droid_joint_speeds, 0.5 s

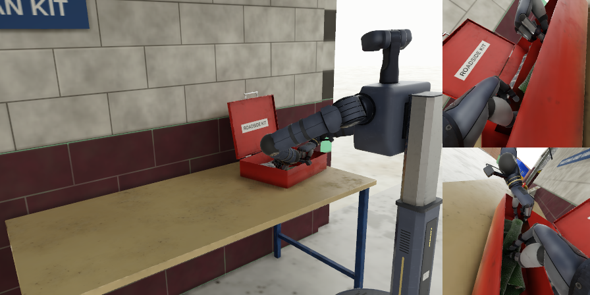R joints 55 27 -65 52 117 -64 -84, 593 -103 61, -3 30 -95, 6 95 30, 0, tips 14 41 125, 22 55 126, 7 45 63, -10 43 56, -22 42 51. L joints 60 35 -99 94 -11 -42 74, 603 80 54, 48 4 -88, -74 56 -38, 10, tips 15 -29 124, 15 -65 125, 6 -43 74, -10 -40 66, -22 -39 60. Torso joints 782. Base. Camera -775 1375 697, 80 -54 -25, -56 -82 -4

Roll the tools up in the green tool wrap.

[0.00, 0.00, 0.00, 0.00, 0.00, 0.00, 0.00, 0.99, 0.000, 0.000, 0.000, 0.000, 0.000, 0.000, 0.000, 0.000, 0.000, 0.000, 0.000, 0.000, 0.000, 0.000, 0.000, -0.04, -0.03, 0.01, -0.07, -0.04, 0.04, 0.02, 0.90, 0.000, 0.000, 0.000, 0.000, 0.000, 0.000, 0.000, 0.000, 0.000, 0.000, 0.000, 0.000, 0.000, 0.000, 0.000, 0.000, 0.000, 0.000, 0.000]
